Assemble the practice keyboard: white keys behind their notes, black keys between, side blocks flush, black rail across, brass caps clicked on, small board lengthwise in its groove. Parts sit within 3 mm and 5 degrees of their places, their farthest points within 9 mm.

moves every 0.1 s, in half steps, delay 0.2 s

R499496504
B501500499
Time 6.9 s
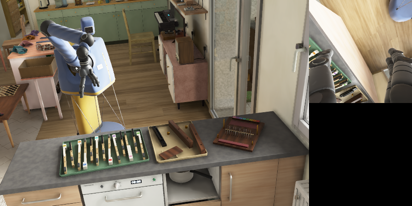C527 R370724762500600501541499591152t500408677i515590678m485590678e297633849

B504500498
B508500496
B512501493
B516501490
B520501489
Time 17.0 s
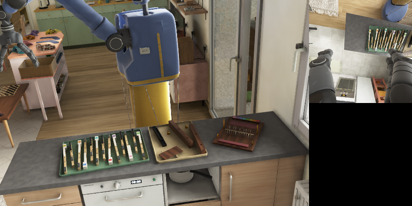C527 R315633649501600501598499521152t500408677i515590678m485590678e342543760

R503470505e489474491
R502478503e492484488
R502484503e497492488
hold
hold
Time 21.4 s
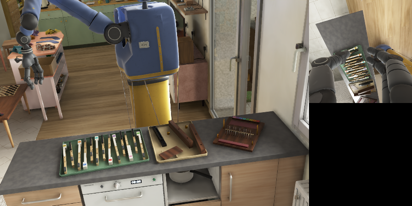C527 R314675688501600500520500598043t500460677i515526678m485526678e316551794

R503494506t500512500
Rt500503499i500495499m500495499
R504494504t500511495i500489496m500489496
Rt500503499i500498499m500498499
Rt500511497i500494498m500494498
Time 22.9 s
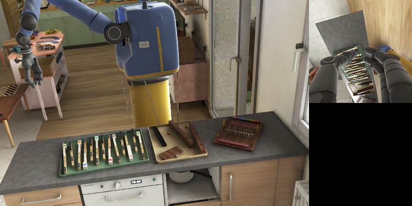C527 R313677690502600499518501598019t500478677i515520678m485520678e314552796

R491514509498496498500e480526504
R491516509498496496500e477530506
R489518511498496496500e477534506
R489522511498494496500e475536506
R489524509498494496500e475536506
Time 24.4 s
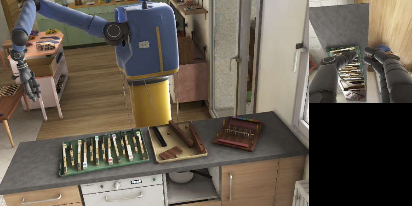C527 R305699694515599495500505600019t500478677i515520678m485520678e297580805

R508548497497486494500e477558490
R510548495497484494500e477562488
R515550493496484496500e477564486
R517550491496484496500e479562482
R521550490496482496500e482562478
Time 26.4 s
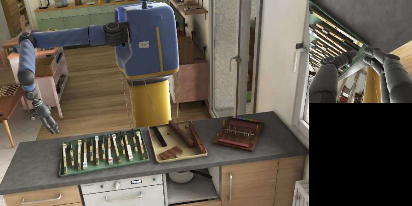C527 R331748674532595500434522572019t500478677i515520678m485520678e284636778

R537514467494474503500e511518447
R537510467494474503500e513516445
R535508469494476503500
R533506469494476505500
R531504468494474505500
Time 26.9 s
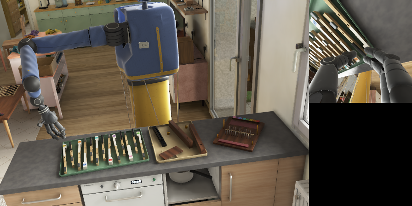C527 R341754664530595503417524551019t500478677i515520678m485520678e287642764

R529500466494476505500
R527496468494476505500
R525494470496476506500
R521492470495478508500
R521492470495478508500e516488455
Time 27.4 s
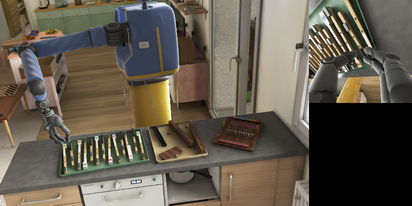C527 R348755655525597504407522529019t500478677i515520678m485520678e290645752

R518490471495478508500
R519486467493476507500
R516486471495480508500
R510486477495482508500
R508484477495482508500
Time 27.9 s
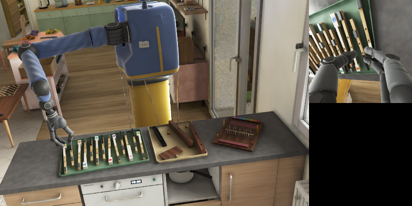C527 R352753647518598504402518511019t500478677i515520678m485520678e295644740

R508482477495482508500
R508482479495484508500
R508482479497486508500
R506482480497486508500
R504482482497486508500
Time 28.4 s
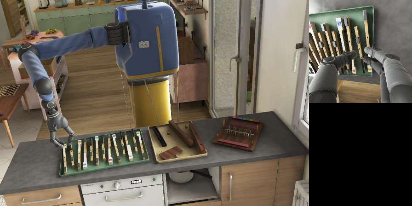C527 R354750640512599503401512494019t500478677i515520678m485520678e298644733

R503482484497488508500
R503482486498490506500
R501484488498490506500
R501486490498492506500
R503486490498494504500
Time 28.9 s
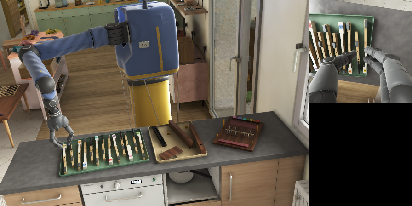C527 R354746634505600502402505481019t500478677i515520678m485520678e301643728

R503486492498494504500
R501488494500494504500
R502490496500494504500
R502492498
hold
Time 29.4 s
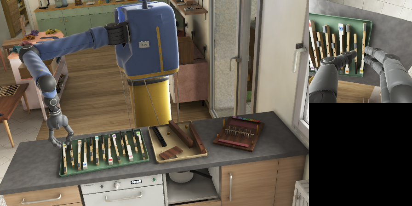C527 R354743631501600501403501475019t500478677i515520678m485520678e303642725

R500496502
hold
R502496502
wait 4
R500494502
hold
hold
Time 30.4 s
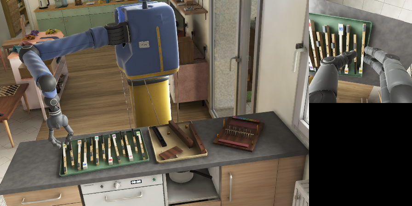C527 R354743630500600500403500474019t500478677i515520678m485520678e303642724

hold
B502501502
B510506509
B518512516
B520515518
R508498497 B515511514
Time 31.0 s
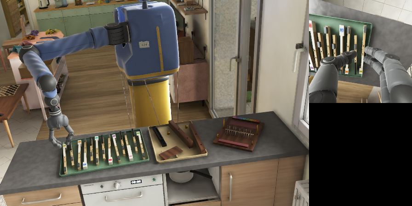C527 R357742628501600500404501473019t500478677i515520678m485520678e306642721

hold
hold
hold
hold
hold
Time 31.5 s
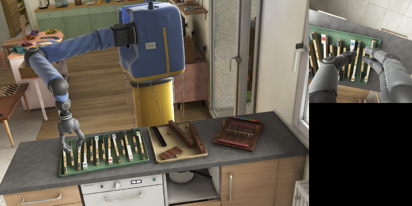C527 R372743617500600501405500469019t500478677i515520678m485520678e315642710

hold
hold
hold
hold
hold
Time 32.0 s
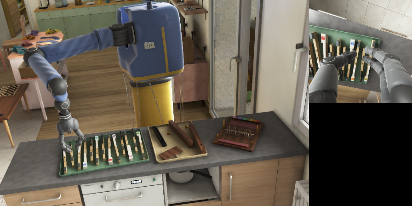C527 R371743617500600501405500469019t500478677i515520678m485520678e316642709

R490504499
R479514491500502502500e503492496
R462526485499504504500e503480496
R450534481497504504500
R448544483497504504500
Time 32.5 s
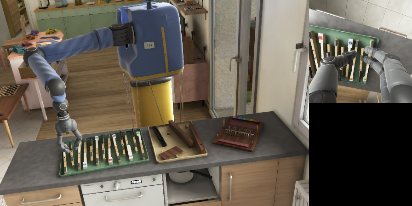C527 R368744617500600501405500470019t500478677i515520678m485520678e315642709

R455546486497504504500e503504492
R473540492e505500491
R488528496
R498518502
R502508502
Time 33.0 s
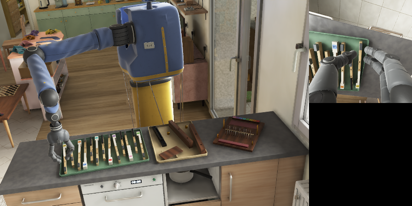C527 R356756612497600500404497473019t500478677i515520678m485520678e316640708

R502502502
hold
hold
hold
hold
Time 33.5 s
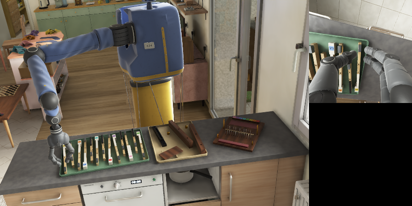C527 R356760612497600499404497473019t500478677i515520678m485520678e316641708

R504496503
R506496503
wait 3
R502506502
R504516501
R504524501
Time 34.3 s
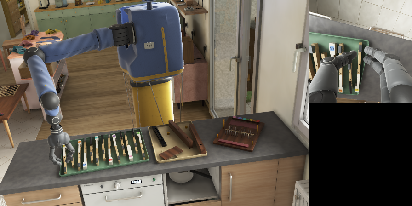C527 R356760612497600499404497473019t500478677i515520678m485520678e316641708

R504526501
R504528501
R502526502
R501522504
R501514504
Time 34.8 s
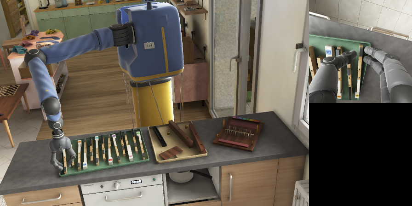C527 R357767611497600499404497473019t500478677i515520678m485520678e318643706

R502504502
hold
hold
Rt500505500i500496500m500496500
Ri500495500m500495500
Rt500505500i500495500m500495500
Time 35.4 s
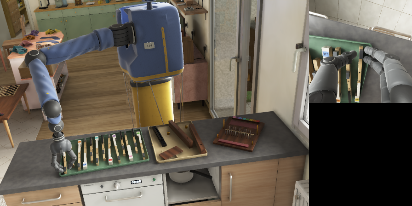C527 R357770611497600499404497473019t500478677i515520678m485520678e318645705

Rt500505500i500495500m500495500
Rt500505500i500495500m500495500
Rt500501500i500499500m500499500
Rt500511495i500492497m500492497
Rt500522488i500484492m500484492
R502496502t500529484i500478489m500477489
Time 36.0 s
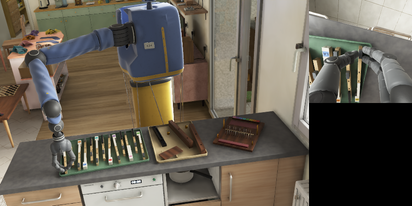C527 R357770611497600499404497473008t500484678i515514679m485515679e318645705

R502484502
R502470502i500478489
R501452504i500478490
R502442502
R502444502500500502500
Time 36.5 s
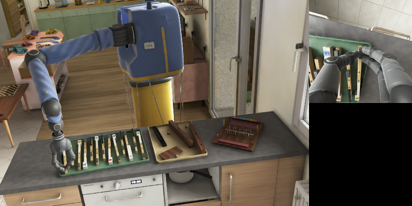C527 R357768611497600499404497473004t500486676i515513677m485514678e318644706

R504456503
R502474502
hold
hold
hold
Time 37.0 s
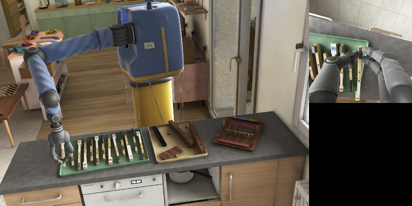C527 R357757611496600498404496473004t500486676i515513677m485514678e316641708

R503482504
R503466504e500488498
R502446502e500482500
R506434503e502476498
R527430506502502500500e507470491
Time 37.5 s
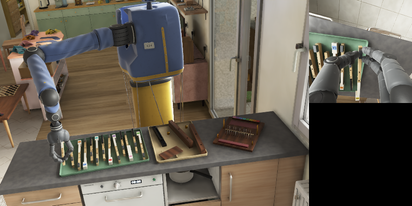C527 R357755611496600499404496473004t500486676i515513677m485514678e316640708

R551436509502504500500e512474483
R579454513502508500500e522484471
R609478517502510500500e530488460
R627492519502510500500e541468449
R633498520502512500500e555446439
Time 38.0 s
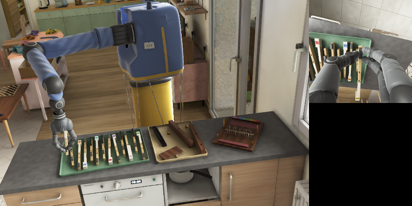C527 R366738613497600499403496476004t500486676i515513677m485514678e317634707

R629496519502512500500e559444439
R628494521502512500500e561462440
R626496523502512500500e560482442
R630496522500512498500e565488440
R629498519500512498500e575470439
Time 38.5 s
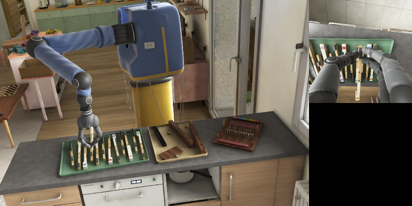C527 R400738617495600500401495487004t500486676i515513677m485514678e331622692

R628496521502512500500e585468437
R628496521502512500500e583484440
R630496522500512498500e582496444
R627496519500512498500m500477489
R626496521502512500500
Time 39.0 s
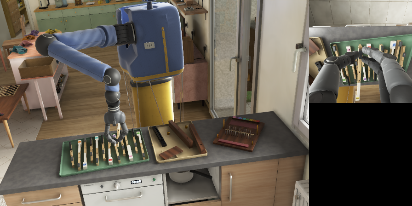C527 R435738622494600501400494498004t500486676i515513677m485514678e353615675

R626496521502512500500
R627496519500510498500e599502455
R629498519500510498500e600502459
R630496522500512500500e604502462
R626496521502512500500e611484469
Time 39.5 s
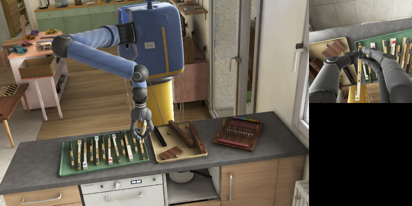C527 R468738627494600502401494509004t500486676i515513677m485514678e378615661

R625496519502512500500e614474475
R625496519500512500500e614490479
R627496519500512498500e607506482
R628496521500512498500
R628496521500512500500
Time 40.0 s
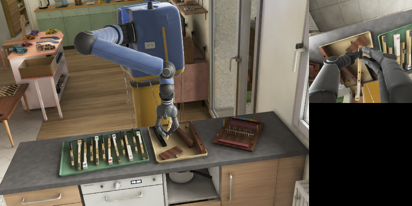C527 R502738631493600503402493520004t500486676i515513677m485514678e410611653

R628498521500512500500
R629496519500512500500e619500504
R626498521500510500500e625486513
R626496521500510500500e623496517
R629496519500512498500e619516518
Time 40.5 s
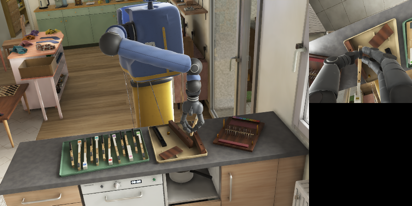C527 R537738636494600505405493531004t500486676i515513677m485514678e442613651

R629498519500512498500e616520524
R629498519500512500500e619524530
R627498519500512500500
R622502521500512500500e621518545
R610510519498510498500e616508550
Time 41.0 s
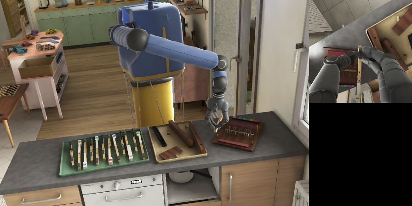C527 R571738641494600506409492541004t500486676i515513677m485514678e475614657

R587524514498508498500e591518543
R549544509e559542524
R520550503
R502540500
R496524501
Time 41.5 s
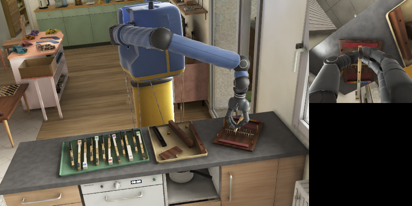C527 R596744645494600507413491548004t500486676i515513677m485514678e501619668

R497512504
R500506502
hold
R500498502
hold
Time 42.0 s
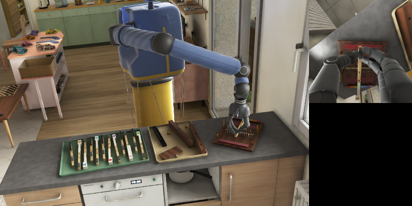C527 R597751645495600507413492548004t500486676i515513677m485514678e502624668

hold
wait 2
R497498504t500526486m500476488
hold
R497498504
hold
